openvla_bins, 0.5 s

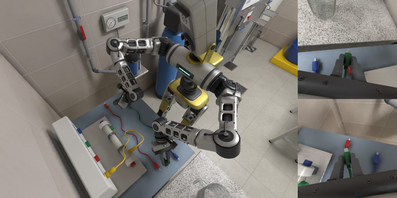R -208 21 963, -68 22 70, 34 -75 57, 18. L 86 321 766, 16 96 24, -93 23 -29, 19. Base. Camera 911, 4 -57 -82

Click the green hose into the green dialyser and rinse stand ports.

144 137 97 123 87 69 0 81 88 120 130 143 198 0 128 128 128
